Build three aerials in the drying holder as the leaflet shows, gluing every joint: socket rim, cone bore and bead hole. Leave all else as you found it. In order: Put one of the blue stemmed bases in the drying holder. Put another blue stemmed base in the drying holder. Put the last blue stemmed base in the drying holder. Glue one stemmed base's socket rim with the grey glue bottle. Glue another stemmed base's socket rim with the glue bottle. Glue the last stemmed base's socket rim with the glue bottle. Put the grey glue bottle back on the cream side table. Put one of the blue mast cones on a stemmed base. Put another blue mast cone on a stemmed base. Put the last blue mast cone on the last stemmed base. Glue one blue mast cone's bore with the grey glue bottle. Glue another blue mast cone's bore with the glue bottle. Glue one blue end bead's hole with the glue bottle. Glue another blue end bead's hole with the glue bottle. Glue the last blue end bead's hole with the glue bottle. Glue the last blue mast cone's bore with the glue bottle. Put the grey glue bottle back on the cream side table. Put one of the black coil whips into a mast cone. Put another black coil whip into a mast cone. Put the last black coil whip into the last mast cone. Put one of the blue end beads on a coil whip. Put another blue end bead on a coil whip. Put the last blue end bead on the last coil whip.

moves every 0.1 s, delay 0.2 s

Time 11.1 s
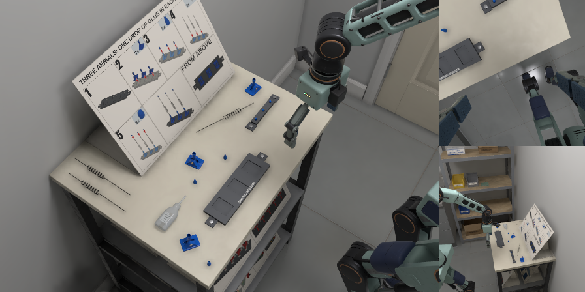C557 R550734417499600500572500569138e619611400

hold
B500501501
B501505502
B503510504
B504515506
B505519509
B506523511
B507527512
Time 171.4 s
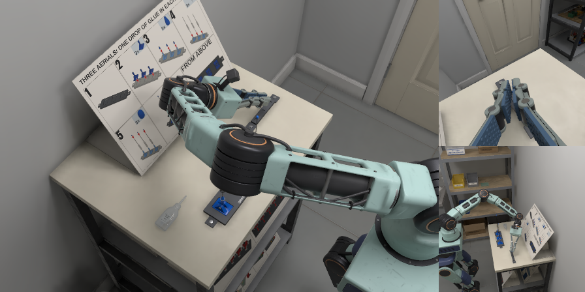C557 R524749452574554539555483418005e508671356

R497445485480486481500
R498447483480484480500
R499450479480484479500
R501454477482484478500
R502458476483483477500
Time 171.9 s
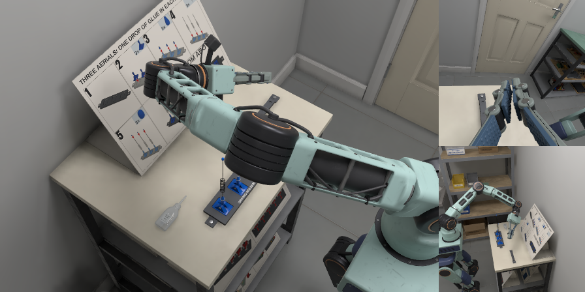C557 R523720443579543544561437451005e515653349

R503462474484484476500
R504466472486484475500
R504470470487484474500
R505475468488485473500
R506480468490486473500
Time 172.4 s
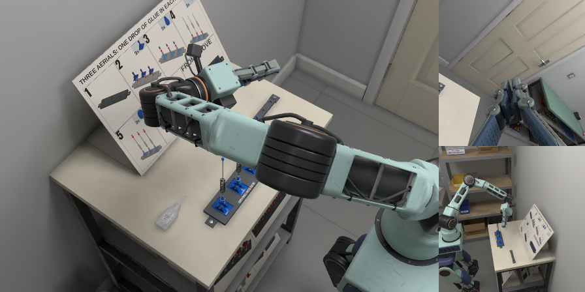C557 R525700429577522560534406491005e525640334

R506485468492486472500
R506488467493487471500
R505493468495488470500
R504498469496489471500e508506472
R501503469497490470500e504512472
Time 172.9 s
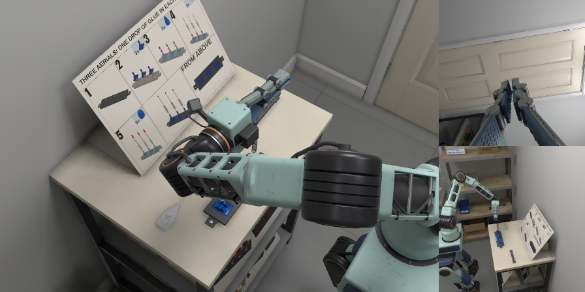C557 R528692411562494578480402508005e536635319

R500508469499491469500
R497512472500492469500
R494516474501492470500
R491521476503492470500
R487524479504492470500
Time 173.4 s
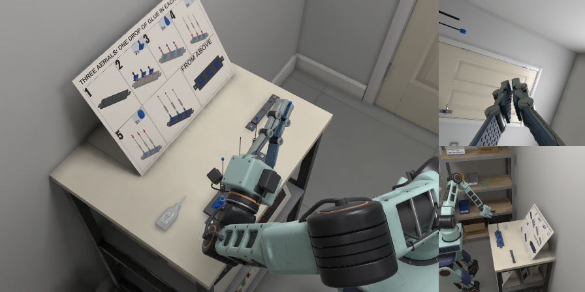C557 R527697395534466588428431501005e536645304

R481528482505493469500
R477531485505493470500
R472535489506492471500
R471534495506492473500
R479522505504495483500
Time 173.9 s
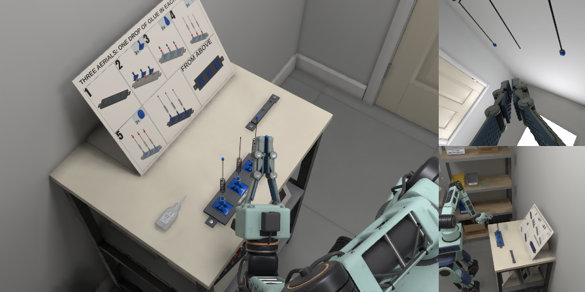C557 R516713385495447585403482483005e530669293

R489509512501497493500
R495503512
R498501508500500499500
R499499504
hold
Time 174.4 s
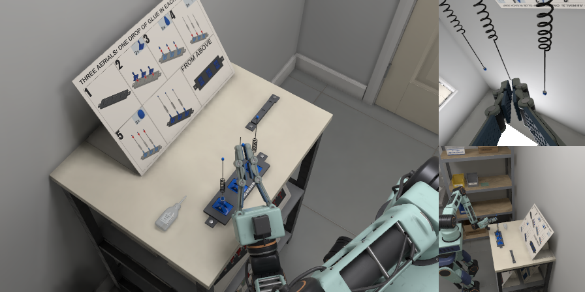C557 R510719389482445582403500478005e526679294

R500500500
hold
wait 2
R500500502
R499500505
R499500509
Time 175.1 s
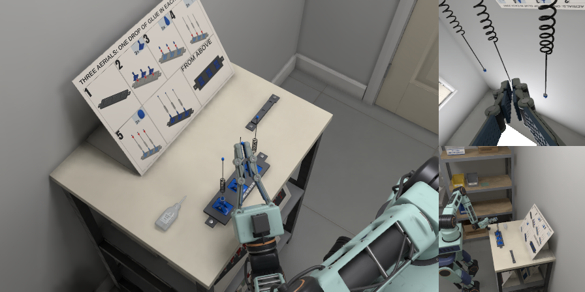C557 R510719390482445582402500478005e526679294

R499500512500500499500
R499500509
R499500505
R500500502
hold
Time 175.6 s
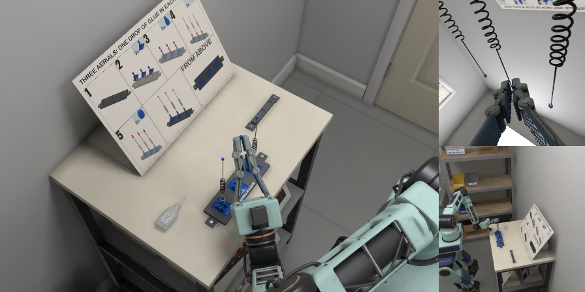C557 R509719394481445582402500478005e524680296

hold
hold
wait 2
R500500500501499499500
hold
hold
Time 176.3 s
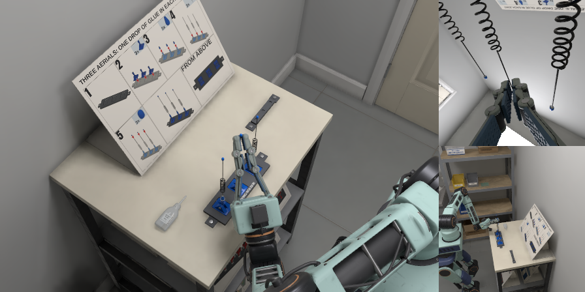C557 R509719394481445581403501477005e524680296

hold
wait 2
R500502500
R500504500
R500504500
R500504500
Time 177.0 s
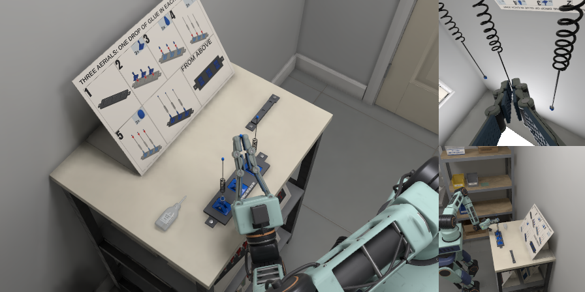C557 R509720394480445581403501477005e524681296

R500504500
hold
hold
R500501500500500499514
hold
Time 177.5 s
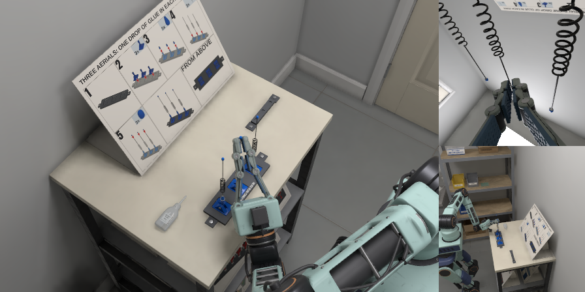C557 R509721394480445581403501477005e523683296

R500500500500500500500
hold
hold
hold
R501500495
R503500490
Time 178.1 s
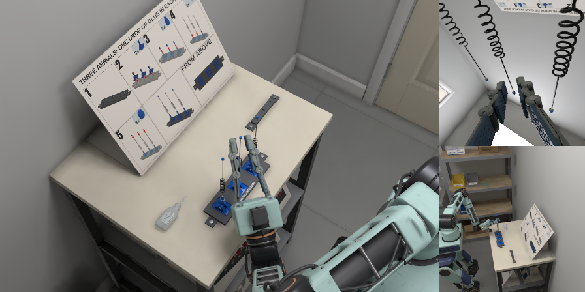C557 R509721394480445581403502477020e523683296

R504500484
R505500481500500500540
R507501479500500500540
R509503478500500500540
R508505479500500500540
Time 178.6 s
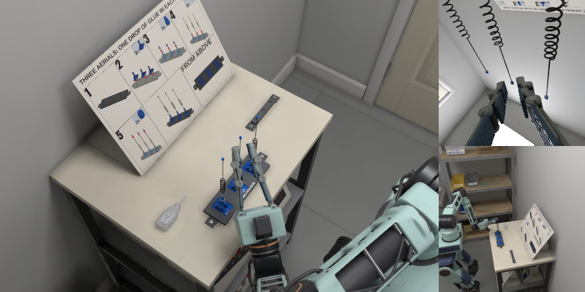C557 R511722387480445581403502477025e527680292

R506508478500500499500
R504508478e511504488
R504506478e516505483
R503504480e518505482
R502503483e514503487
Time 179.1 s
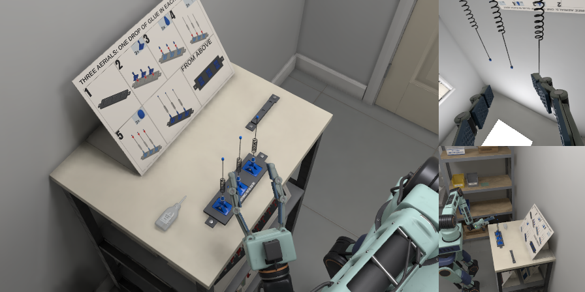C557 R515725375479446581403503477070e534681285

R502502489501501501500e507504494
R501501494
R500501497500500501500
hold
hold
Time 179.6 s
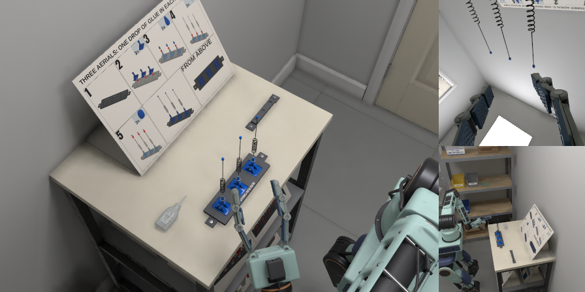C557 R516726368480445581403502478070e538683281

hold
hold
hold
hold
hold
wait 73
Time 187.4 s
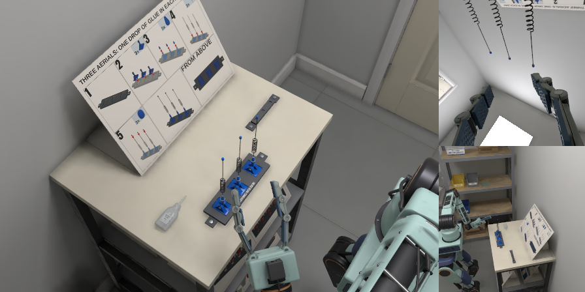C557 R516726368480445581403502478070e538683281

hold
hold
hold
hold
hold
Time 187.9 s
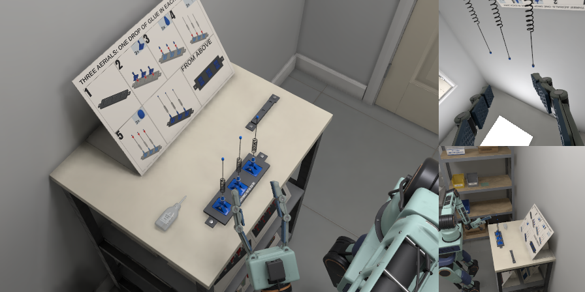C557 R516726368480445581403502478070e538683281

hold
hold
hold
hold
hold
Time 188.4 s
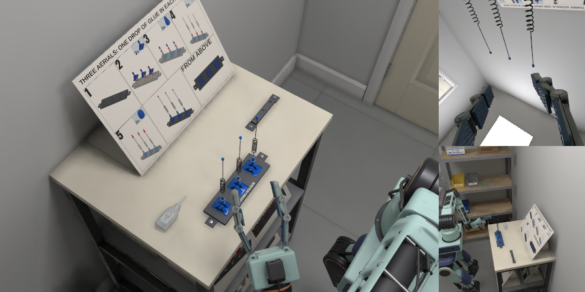C557 R516726368480445581403502478070e538683281

done
